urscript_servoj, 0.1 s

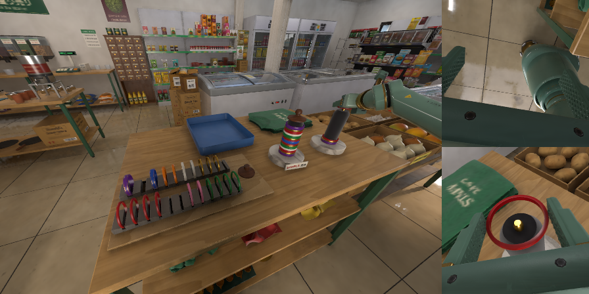R joints 117 78 -93 62 -131 44 19, 631 -753 215, 75 -51 -42, -56 -83 0, 70. L joints 169 68 -129 109 164 -130 84, 433 378 230, -1 0 -100, 0 -100 0, 110. Torso joints 190. Base. Head -20 34. Camera 219 -30 420, 78 -28 -56, -34 -94 0
servoj([2.0394, 1.3607, -1.6222, 1.0868, -2.2836, 0.7624, 0.3325]) # right
rq_move(92) # right
servoj([2.9428, 1.1884, -2.2521, 1.9060, 2.8548, -2.2677, 1.4580]) # left
rq_move(0) # left
set_torso([0.190])
set_base([0.000, 0.000, 0.0000])
set_head([-0.3434, 0.5909])

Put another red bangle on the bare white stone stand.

servoj([1.9810, 1.3751, -1.6273, 1.1060, -2.2949, 0.6984, 0.4077]) # right
rq_move(115) # right
set_base([0.000, 0.000, 0.0001])
